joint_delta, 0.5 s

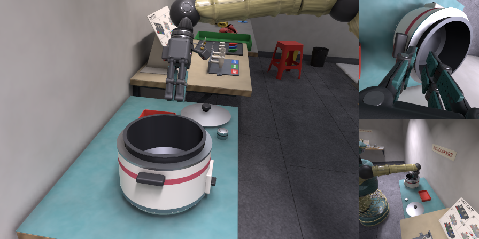R joints 131 34 51 83 -26 -74 14, 800 -122 230, -14 48 -87, -23 83 50, 21. Torso joints 430. Camera 473 541 545, 37 -80 -47, -90 -44 3

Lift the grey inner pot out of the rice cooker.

R488493491531496545505500
